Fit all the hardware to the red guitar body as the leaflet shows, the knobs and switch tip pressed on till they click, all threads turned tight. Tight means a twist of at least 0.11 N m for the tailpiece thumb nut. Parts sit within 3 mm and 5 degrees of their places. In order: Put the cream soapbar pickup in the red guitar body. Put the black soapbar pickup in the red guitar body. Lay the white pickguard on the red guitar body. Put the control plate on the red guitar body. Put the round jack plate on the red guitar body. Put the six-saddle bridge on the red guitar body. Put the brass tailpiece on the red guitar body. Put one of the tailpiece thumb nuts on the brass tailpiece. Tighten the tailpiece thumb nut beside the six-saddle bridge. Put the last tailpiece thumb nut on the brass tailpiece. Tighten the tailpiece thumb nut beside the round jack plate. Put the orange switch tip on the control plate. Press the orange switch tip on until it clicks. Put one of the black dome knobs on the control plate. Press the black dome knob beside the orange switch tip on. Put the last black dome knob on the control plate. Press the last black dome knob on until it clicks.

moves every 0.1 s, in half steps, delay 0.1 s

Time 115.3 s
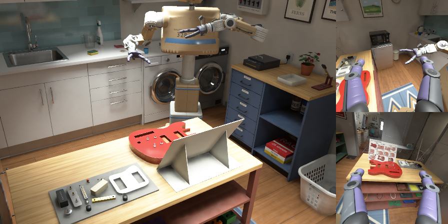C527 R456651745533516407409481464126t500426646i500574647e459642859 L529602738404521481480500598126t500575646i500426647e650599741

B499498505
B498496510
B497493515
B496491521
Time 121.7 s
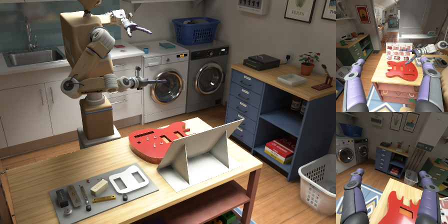C527 R484650658569516571572481434126t500426646i500574647e385644611 L459601727560521423421501439126t500575646i500426647e403601835

B486497501
hold
hold
hold
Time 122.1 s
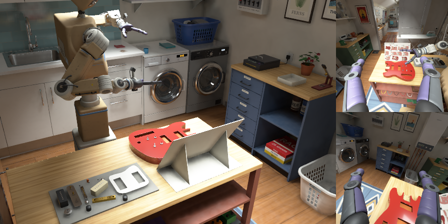C527 R479650654569516571573481434126t500426646i500574647e380644606 L453601723560521423421500438126t500575646i500426647e397601831

hold
hold
hold
hold
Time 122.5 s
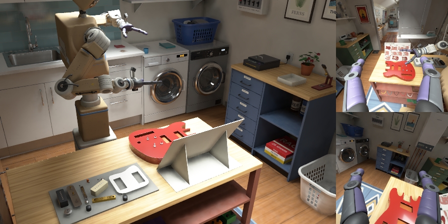C527 R479650654569516571573481434126t500426646i500574647e379644607 L453601724560521423421500438126t500575646i500426647e397600831

hold
hold
hold
R504504499498502501500
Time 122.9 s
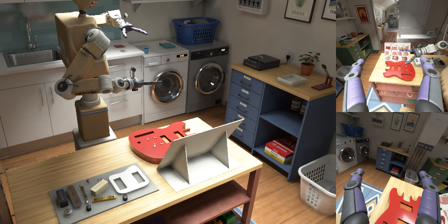C527 R479650655569516571573481434126t500426646i500574647e380644607 L454601724560521423421500439126t500575646i500426647e397600831

R516518472495510506500
R537544417491528517500e481490506
R550570349486550529500e480494510
R543586280485574538500e481496512
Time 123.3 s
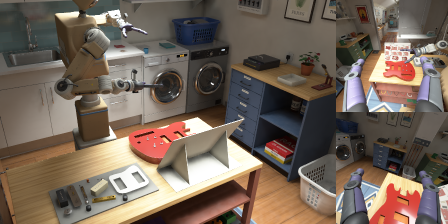C527 R483655646574523563567483428126t500426646i500574647e380644606 L453601724560521423421500439126t500575646i500426647e397600831

R512590220489594545500e481498514 L503504503
R460584186494610548500e484500515
R394574181501620546500e487502519
R330568205513626542500e487504521
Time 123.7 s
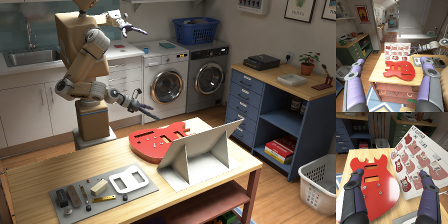C527 R482675579584555499505491401126t500426646i500574647e380645608 L453601724560521423421500439126t500575646i500426647e397600831

R286562260519624536500e489506520
R276558330523614528500e491508519
R296552400523596520500e493506517
R336542450521576514500e494504514
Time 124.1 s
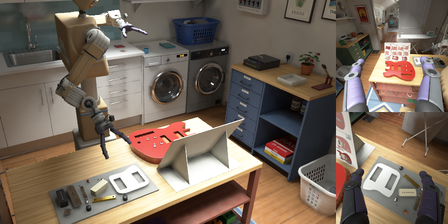C527 R442687534551573456436498423126t500426646i500574647e380646610 L453601724560521423421500439126t500575646i500426647e397601831

R387530480516552510500e496502507
R449516497506526506500
R484506503
hold
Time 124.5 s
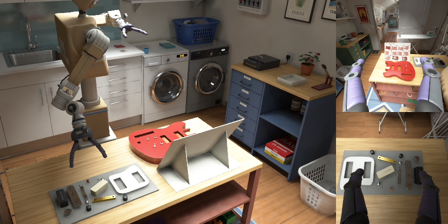C527 R416694527528582449412501453126t500426646i500574647e379648613 L453601724560521423421500438126t500575646i500426647e397601831

hold
hold
hold
hold
R504500507
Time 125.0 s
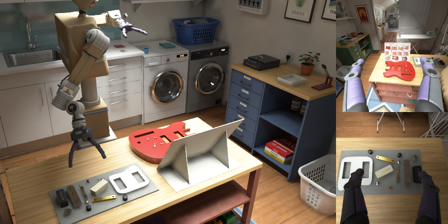C527 R416694527527582449411500454126t500426646i500574647e379648613 L453601724560521423421500439126t500575646i500426647e397601831

hold
hold
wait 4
R503498503t500512500i500488500
R503496503
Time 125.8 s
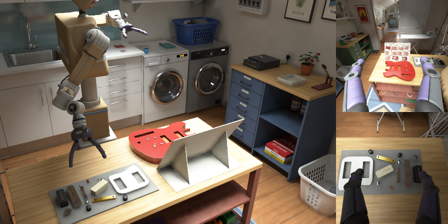C527 R416694527527582449411500454126t500426646i500574647e380648613 L453601724560521423421500439126t500575646i500426647e397601831

R501496504t500511500i500489500
Rt500507499i500490499
Rt500506500i500489500
Rt500505500i500489500
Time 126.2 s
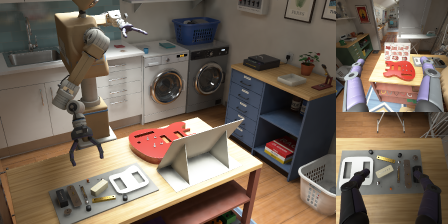C527 R416693527527582449411500454100t500441646i500558647e379648613 L453601724560521423421500438126t500575646i500426647e397601831

Rt500506500i500488500
Rt500507500i500489500
Rt500508500i500489500
R507502502t500508500i500488500
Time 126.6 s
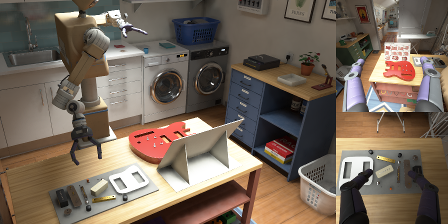C527 R416693527527582449411500454077t500449646i500543647e379648613 L453601724560521423421500438126t500575646i500426647e397601831

R519508492498502501500t500508500i500488500
R534514481496506501500t500508500i500495500
R551522474494508502500t500508500i500495500
R564526470492510502500t500511500e548520492
